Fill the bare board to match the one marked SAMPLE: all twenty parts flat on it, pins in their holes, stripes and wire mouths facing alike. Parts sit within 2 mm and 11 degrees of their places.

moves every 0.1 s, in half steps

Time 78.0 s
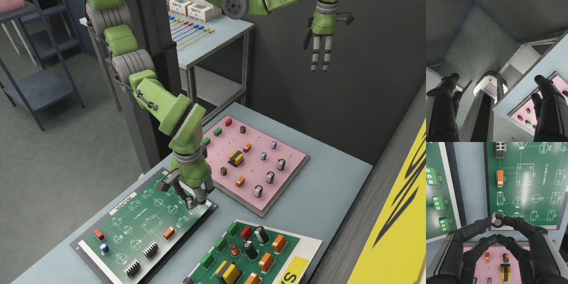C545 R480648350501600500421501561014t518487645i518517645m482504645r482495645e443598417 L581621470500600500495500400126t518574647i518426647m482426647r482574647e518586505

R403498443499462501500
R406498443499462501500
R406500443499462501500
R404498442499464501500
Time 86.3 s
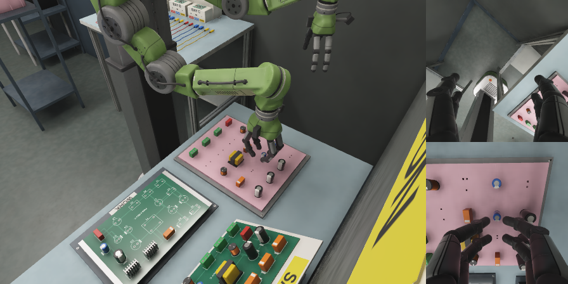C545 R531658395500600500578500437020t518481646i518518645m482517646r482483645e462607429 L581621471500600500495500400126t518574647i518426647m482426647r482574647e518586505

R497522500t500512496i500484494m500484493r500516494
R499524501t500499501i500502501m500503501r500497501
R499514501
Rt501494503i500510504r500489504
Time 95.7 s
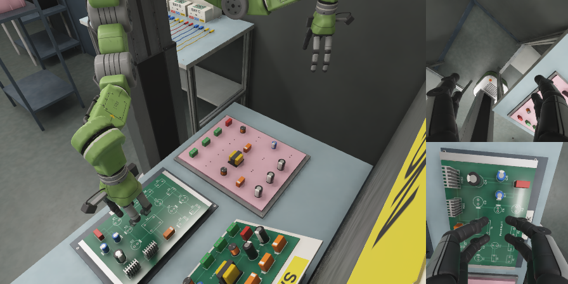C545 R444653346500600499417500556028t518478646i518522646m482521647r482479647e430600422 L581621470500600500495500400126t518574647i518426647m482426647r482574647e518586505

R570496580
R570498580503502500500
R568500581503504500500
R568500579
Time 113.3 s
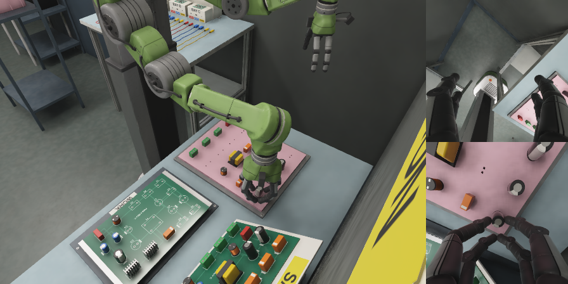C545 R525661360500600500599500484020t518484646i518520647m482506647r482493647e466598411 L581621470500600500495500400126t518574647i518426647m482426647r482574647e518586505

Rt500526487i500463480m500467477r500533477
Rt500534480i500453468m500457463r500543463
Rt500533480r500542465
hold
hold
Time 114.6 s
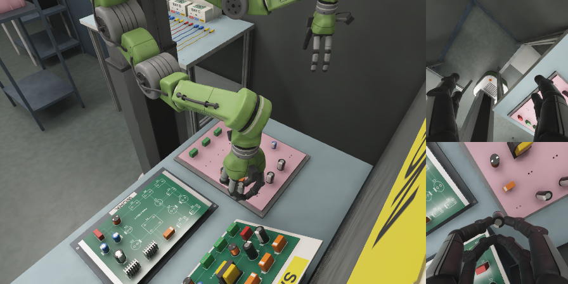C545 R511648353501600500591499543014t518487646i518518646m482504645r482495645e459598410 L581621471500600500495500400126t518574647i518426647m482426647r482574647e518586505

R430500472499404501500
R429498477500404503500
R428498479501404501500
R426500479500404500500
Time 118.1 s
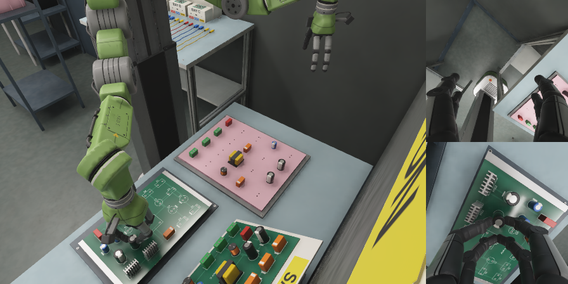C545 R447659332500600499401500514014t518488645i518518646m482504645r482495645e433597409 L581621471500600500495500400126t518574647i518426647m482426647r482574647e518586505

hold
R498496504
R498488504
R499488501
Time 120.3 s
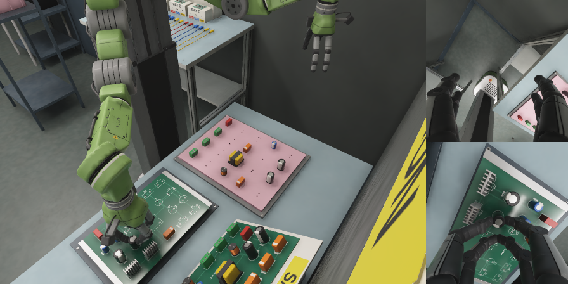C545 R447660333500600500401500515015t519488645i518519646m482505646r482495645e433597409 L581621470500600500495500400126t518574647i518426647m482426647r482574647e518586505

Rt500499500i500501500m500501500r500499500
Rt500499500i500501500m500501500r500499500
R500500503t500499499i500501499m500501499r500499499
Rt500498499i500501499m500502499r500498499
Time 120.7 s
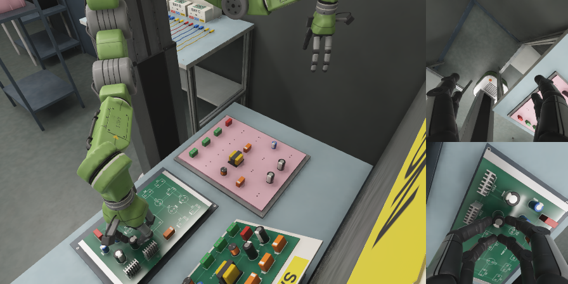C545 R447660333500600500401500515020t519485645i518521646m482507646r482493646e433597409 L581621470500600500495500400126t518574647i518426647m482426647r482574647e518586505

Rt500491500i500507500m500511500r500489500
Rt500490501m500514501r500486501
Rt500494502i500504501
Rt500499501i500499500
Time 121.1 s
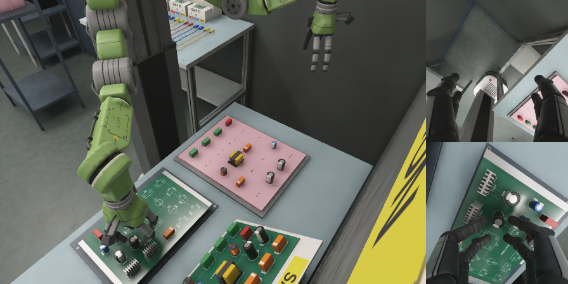C545 R447660333500600500401500515035t519476646i518527647m482520647r482480646e433597409 L581621470500600500495500400126t518574647i518426647m482426647r482574647e518586505

R499490501i500497500m500503500
R499474501i500496500
R508466509m500501500r500499500
R525472523i500498500e507488516 Le501502499
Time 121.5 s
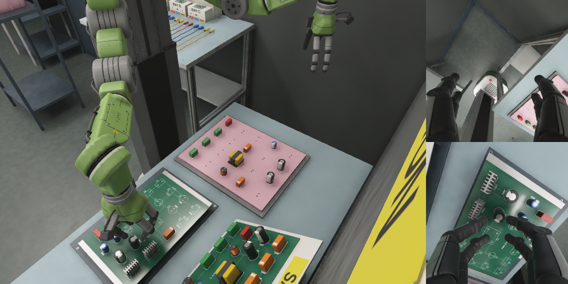C545 R448655334500600500401500515030t519477646i518523647m482522647r482478647e433596409 L581621470500600500495500400126t518574647i518426647m482426647r482574647e518586505

R544482541
R563488556
R576494566
R580496570
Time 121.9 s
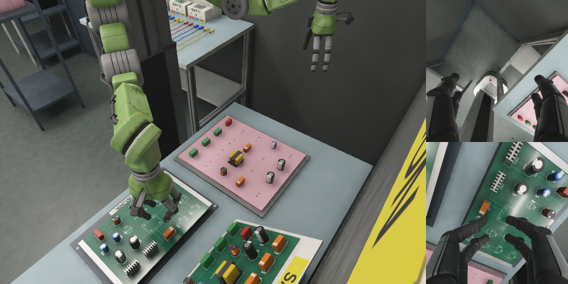C545 R462653346500600499401500515030t519477646i518523647m482522647r482478647e436597417 L581621470500600500495500400126t518574647i518426647m482426647r482574647e518586505

R578500569
R577500568
R578500569
R578500569
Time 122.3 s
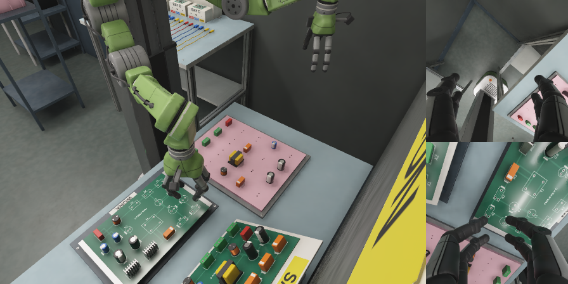C545 R480653361499600499401499515030t519477646i518523647m482522647r482478647e438599425 L581621470500600500495500400126t518574647i518426647m482426647r482574647e518586505

R578500569
R578498569
R578498569
R578498569
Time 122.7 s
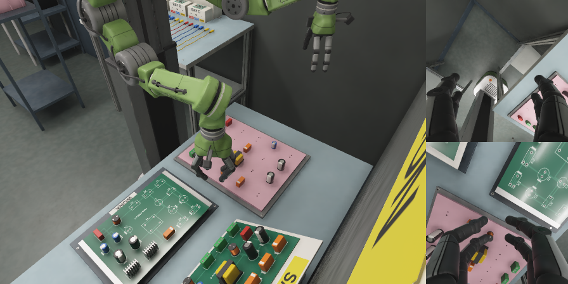C545 R495653374499600499401499515030t519477646i518523647m482522647r482478647e442600429 L581621470500600500495500400126t518574647i518426647m482426647r482574647e518586505

R578500569
R579500566
R579498566
R578498569
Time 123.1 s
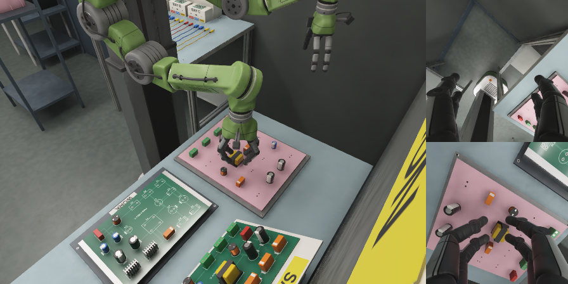C545 R515653390499600500401499515030t519477646i518523647m482522647r482478647e449600431 L581621470500600500495500400126t518574647i518426647m482426647r482574647e518586505

R578498569
R577498568
R577498568500502497500
R576498566
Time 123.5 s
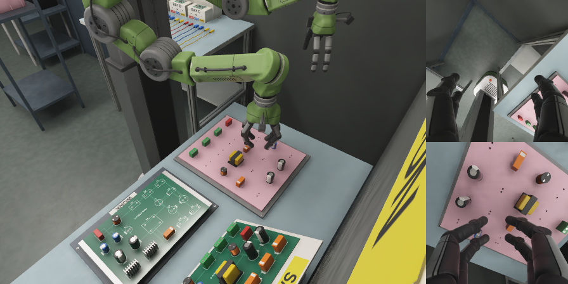C545 R532653405499600499401500516030t519477646i518523647m482522647r482478647e459598433 L581621471500600500495500400126t518574647i518426647m482426647r482574647e518586505

R570498560
R559500551
R541504535
R521512519
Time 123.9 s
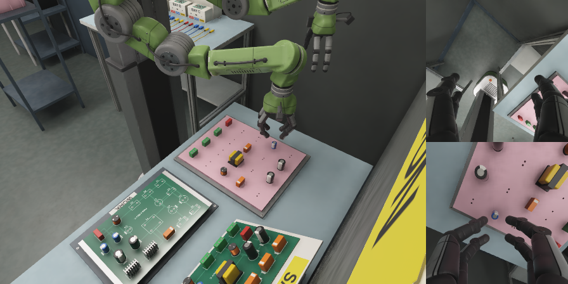C545 R544654415499600499401500516030t519477646i518523647m482522647r482478647e469596435 L581621471500600500495500400126t518574647i518426647m482426647r482574647e518586505

R505512509
R499506501
hold
hold
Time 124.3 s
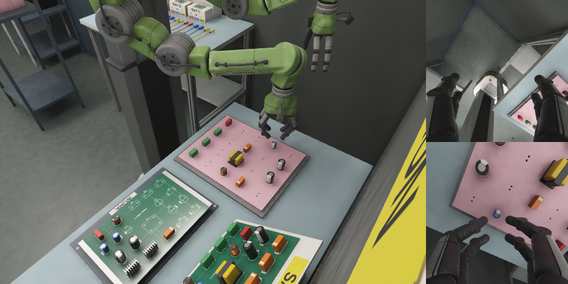C545 R544655415500600500401500516030t519477646i518523647m482522647r482478647e469596435 L581621471500600500495500400126t518574647i518426647m482426647r482574647e518586505

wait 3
R496500498
hold
hold
R497498500
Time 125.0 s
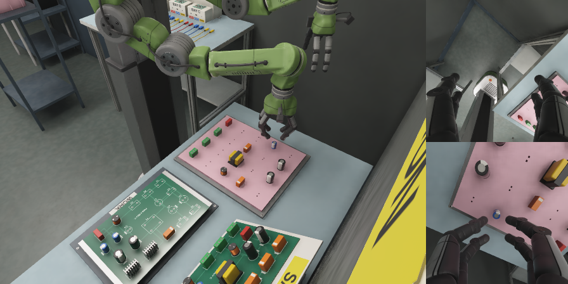C545 R544656415500600500401500516030t519477646i518523647m482522647r482478647e469596435 L581621471500600500495500400126t518574647i518426647m482426647r482574647e518586505

hold
R497500500
R497514500
R497530500
R497534500
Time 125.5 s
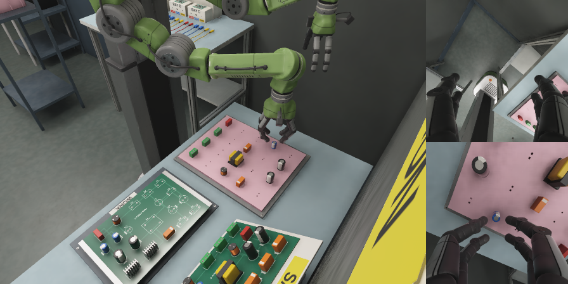C545 R544660415500600500401500516030t519477646i518523647m482522647r482478647e469597435 L581621471500600500495500400126t518574647i518426647m482426647r482574647e518586505

R497526500
R497514500
hold
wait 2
Rt500505500i500495500m500495500r500505500
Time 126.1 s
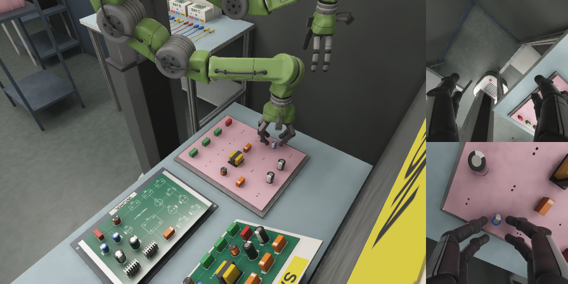C545 R544663415500600500401500516030t519477646i518523647m482522647r482478647e469598435 L581621471500600500495500400126t518574647i518426647m482426647r482574647e518586505

R497500500
Ri500495500m500495500r500505500
Rt500505500i500495500m500495500r500505500
Ri500495500m500495500r500505500
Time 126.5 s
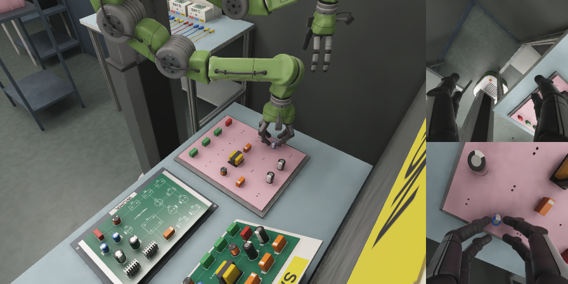C545 R544663415500600500401500516019t519483646i518517647m482517647r482483647e469598435 L581621471500600500495500400126t518574647i518426647m482426647r482574647e518586505

Rt500505500i500495500m500495500r500505500
Rt500505500i500495500m500495500r500505500
Rt499500500i500499500m500495500r500505500
Rm500495500r500505500
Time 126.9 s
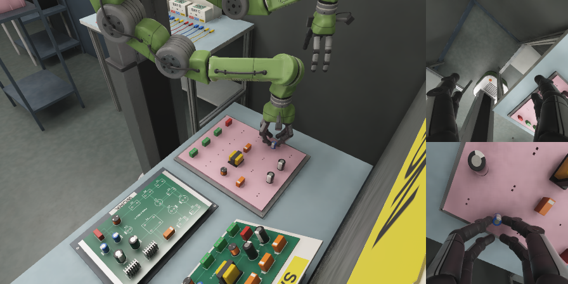C545 R544663415500600500401500516013t519486647i518515647m482511647r482489647e469598435 L581621471500600500495500400126t518574647i518426647m482426647r482574647e518586505

Ri500500499m500494500r500505500
Rm500495500r500505500
Rt500508497i500489496m500491496r500509496
Rt501521490i500470485m500474483r500526484
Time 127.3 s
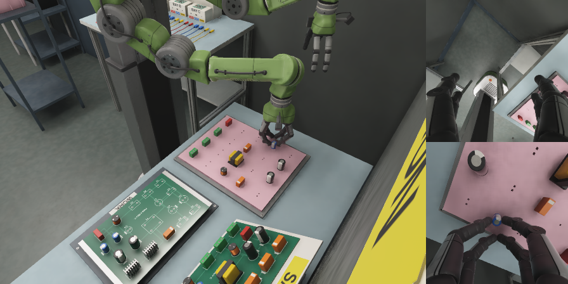C545 R544663415500600500401500516014t518485647i518515647m482507647r482493647e469598435 L581621471500600500495500400126t518574647i518426647m482426647r482574647e518586505

Rt501531482i500457471m500461468r500539469
Rt500533479i500455466m500459465r500541465
R497488500i500455467r500541466
R497470500
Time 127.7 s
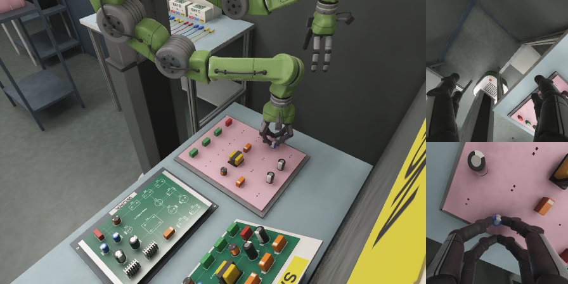C545 R544662415500600500401500516009t518488645i518512646m482504645r482495645e469598435 L581621471500600500495500400126t518574647i518426647m482426647r482574647e518586505

R489454494
R474444484
R451450469
R428466452
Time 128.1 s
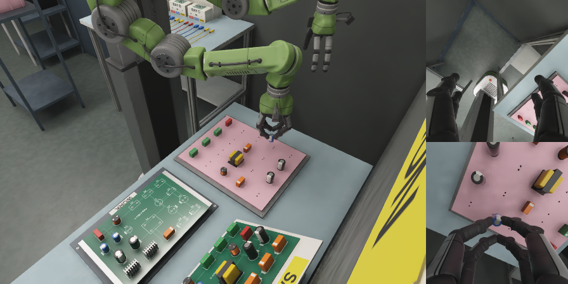C545 R539652412501600500401501516009t518488645i518513646m482504645r482495645e464597435 L581621471500600500495500400126t518574647i518426647m482426647r482574647e518586505

R413484442
R410496439
R409500438
R410500439
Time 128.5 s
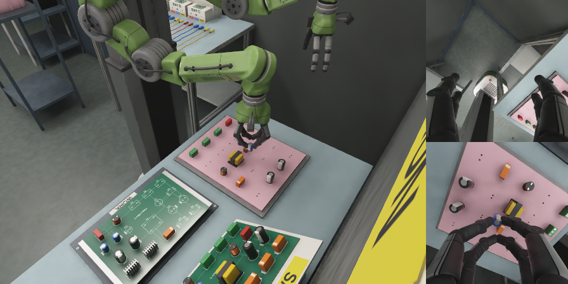C545 R520650399501600500401501516009t518488645i518513646m482504645r482495645e451600434 L581621471500600500495500400126t518574647i518426647m482426647r482574647e518586505

R410500439500500503500
R410500439
R408500441
R408500441
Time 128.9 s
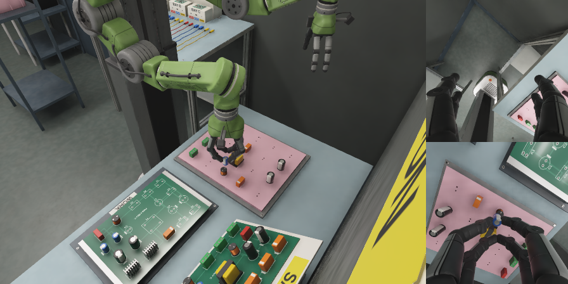C545 R501650386501600500401501516009t518488645i518513646m482504645r482495645e442600434 L581621471500600500495500400126t518574647i518426647m482426647r482574647e518586505

R407502439
R410500439
R411500441
R410500439
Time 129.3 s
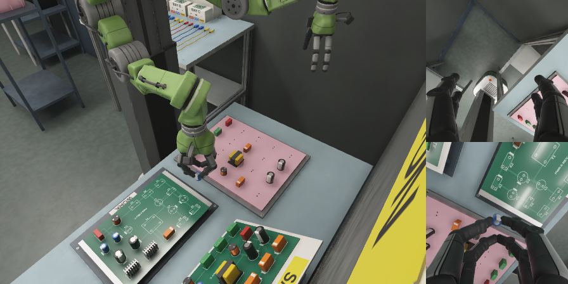C545 R482650372501600500401501516009t518488645i518513646m482504645r482495645e436600433 L581621470500600500495500400126t518574647i518426647m482426647r482574647e518586505

R408502441
R410500442
R411498441
R411498441
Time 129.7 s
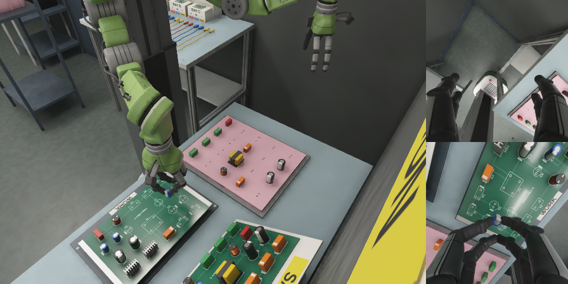C545 R463650359501600500401501516008t518488645i518513646m482504645r482495645e433599429 L581621470500600500495500400126t518574647i518426647m482426647r482574647e518586505

R411502441
R411506441
R420514447t500531481i500454466
R436526458
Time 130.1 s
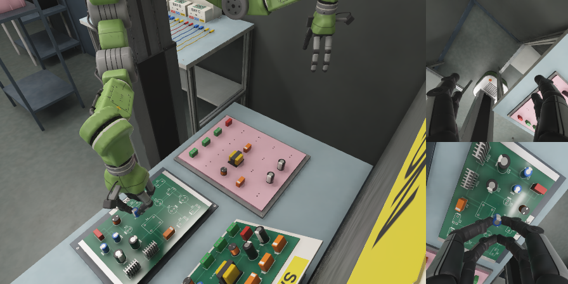C545 R445652346501600501401500516008t518488645i518513646m482504645r482495645e430597422 L581621470500600500495500400126t518574647i518426647m482426647r482574647e518586505

R460534475
R482536490
R496526501
R500510503
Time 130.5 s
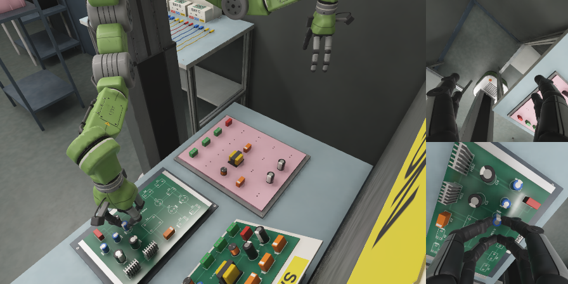C545 R439659343500600501401500516008t518488645i518512646m482504645r482495645e429599419 L581621470500600500495500400126t518574647i518426647m482426647r482574647e518586505

hold
hold
R500500503
hold
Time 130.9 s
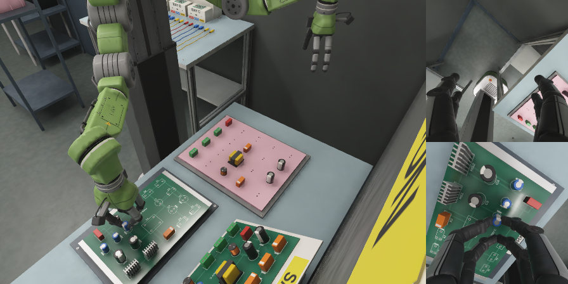C545 R439659343500600500401500516008t518488645i518512646m482504645r482495645e429599419 L581621470500600500495500400126t518574647i518426647m482426647r482574647e518586505

R498502504500498500500
R500504506
R500506503
R500508503
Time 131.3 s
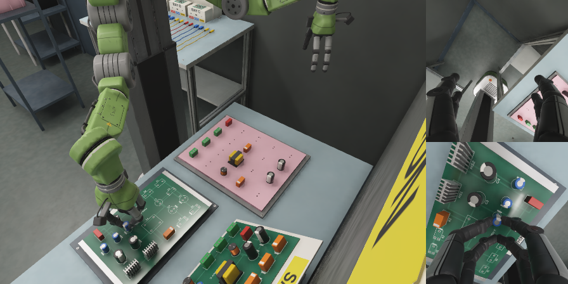C545 R439660343500600500401500515008t518488645i518512646m482504645r482495645e429600420 L581621470500600500495500400126t518574647i518426647m482426647r482574647e518586505

R500508503
R499506501
R499502501
hold
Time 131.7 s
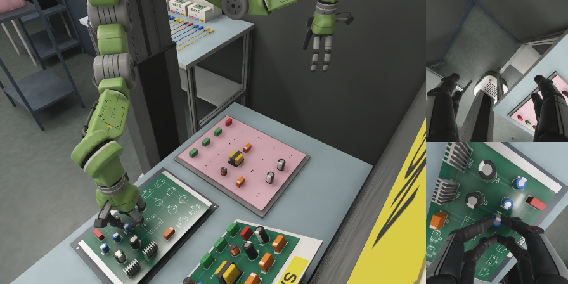C545 R439662343500600500401500515008t518488645i518512646m482504645r482495645e429600420 L581621470500600500495500400126t518574647i518426647m482426647r482574647e518586505

hold
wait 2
R501498504
hold
hold
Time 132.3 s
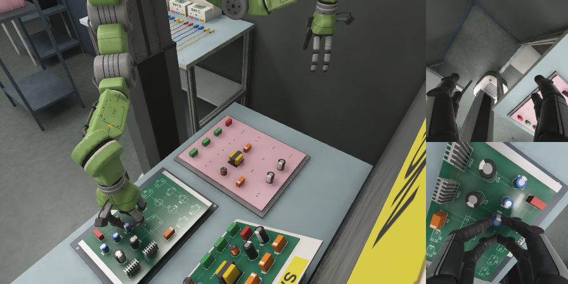C545 R440662344500600500401500515008t518488645i518513646m482504645r482495645e429600420 L581621470500600500495500400126t518574647i518426647m482426647r482574647e518586505

hold
Rt500517492i500473486m500477486r500524486
Rt500501500i500499500m500499500r500501500
Rt500499500i500501500m500501500r500499500
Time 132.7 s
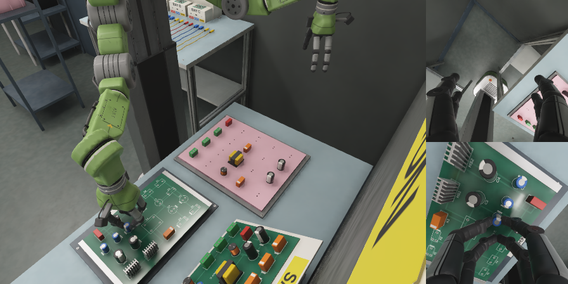C545 R440662343500600500401500515011t518487646i518514647m482506646r482494646e429600420 L581621470500600500495500400126t518574647i518426647m482426647r482574647e518586505

Rt500499500i500501500m500501500r500499500
Rt500498499i500501499m500501499r500499499
Rt500498499i500501499m500501499r500498499
Rt500494500i500505500m500509500r500490500
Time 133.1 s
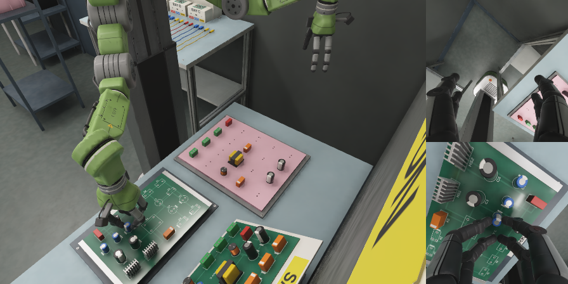C545 R440662344500600500401500515016t518484645i518516646m482507645r482492645e429600420 L581621470500600500495500400126t518574647i518426647m482426647r482574647e518586505

Rt500494501m500511501r500490501
Rt500496501i500503500r500491501
Rt500500501m500506501r500495501
R499490501
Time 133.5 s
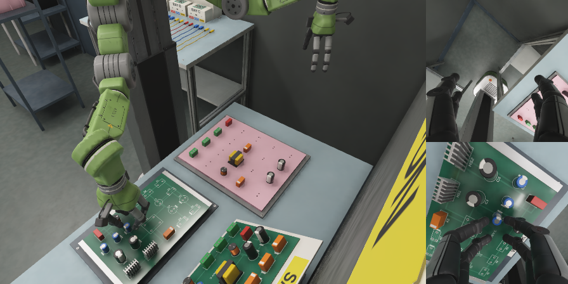C545 R440662344500600500401500515024t518480647i518519646m482518646r482482646e429600420 L581621470500600500495500400126t518574647i518426647m482426647r482574647e518586505

R500474503
R514462512500502500500i500500501
R534462528500504500500
R555470544500508500500
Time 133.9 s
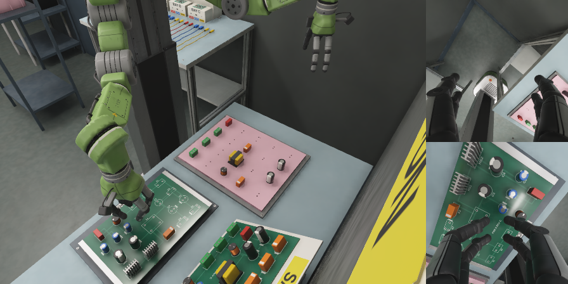C545 R443655346500600500401500516023t518481647i518520647m482519646r482481647e430599422 L581621470500600500495500400126t518574647i518426647m482426647r482574647e518586505

R570482557500514500500
R579492563500518500500
R583498565501520499500
R581500563501518499500
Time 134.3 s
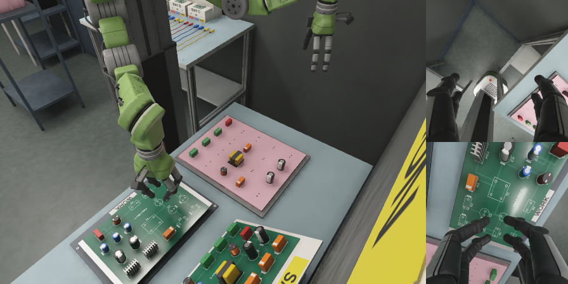C545 R462653361500600499405500530023t518481647i518519647m482519646r482481647e432600431 L581621471500600500495500400126t518574647i518426647m482426647r482574647e518586505

R581500563501518499500
R581500563501518499500
R581500563501520499500
R581500563501520499500
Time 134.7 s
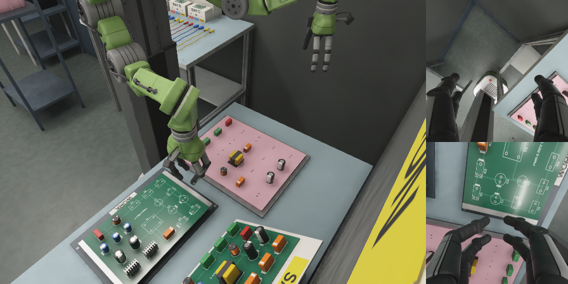C545 R480653374499600499410500543023t518481647i518519647m482519646r482481647e434602435 L581621470500600500495500400126t518574647i518426647m482426647r482574647e518586505

R581498563501518499500
R581498563501518499500
R580498562500518497500
R580500562500518497500
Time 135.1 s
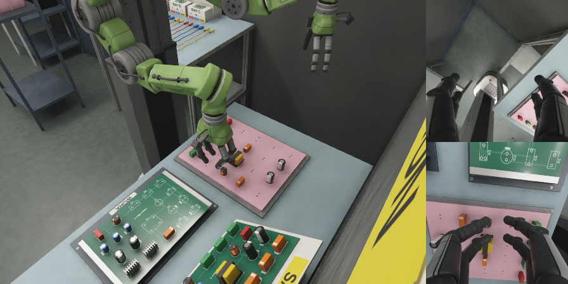C545 R498653388499600499416500555023t518481647i518519647m482519646r482481647e438603436 L581621470500600500495500400126t518574647i518426647m482426647r482574647e518586505

R579500560501518499500
R573500555501514499500
R561500547501510499500
R541504535
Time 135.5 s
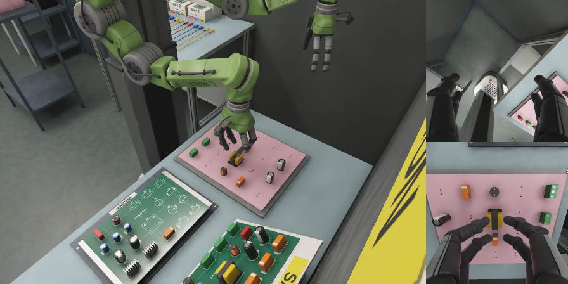C545 R513653399499600500422499563023t518481647i518519647m482519646r482481647e445603436 L581621471500600500495500400126t518574647i518426647m482426647r482574647e518586505

R523512519
R507514507500500497500
R500506503
hold
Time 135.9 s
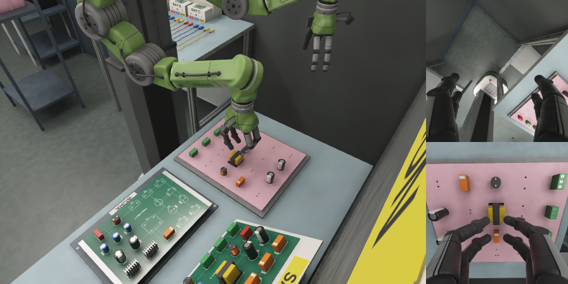C545 R515656401500600500422500563023t518481647i518519647m482519646r482481647e447604436 L581621471500600500495500400126t518574647i518426647m482426647r482574647e518586505

hold
hold
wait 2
R496500498
hold
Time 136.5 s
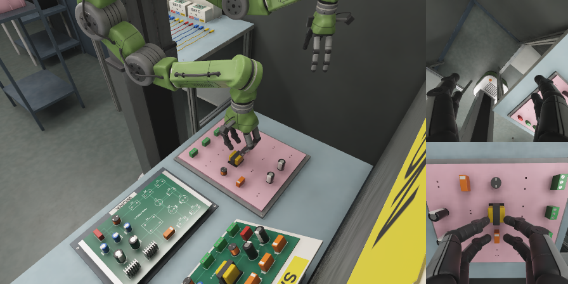C545 R515656401500600500422500563023t518481647i518519647m482519646r482481647e446604436 L581621471500600500495500400126t518574647i518426647m482426647r482574647e518586505

hold
hold
R499506499t501495500i500505500m500506500r500494500
R499514499t501491500i500509500m500510500r500490500
R497516500
